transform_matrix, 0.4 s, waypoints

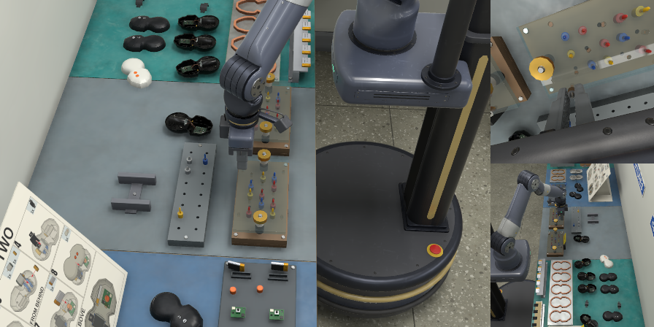R 375 401 872, 0 0 -100, 2 100 0, 10. Base. Camera 318 1344 1902, 4 -67 -74, -100 -6 0
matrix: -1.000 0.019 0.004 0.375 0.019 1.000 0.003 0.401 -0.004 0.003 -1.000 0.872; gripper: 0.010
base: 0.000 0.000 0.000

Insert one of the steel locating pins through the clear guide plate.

matrix: -0.999 0.034 0.004 0.374 0.034 0.999 0.003 0.401 -0.004 0.003 -1.000 0.860; gripper: 0.000
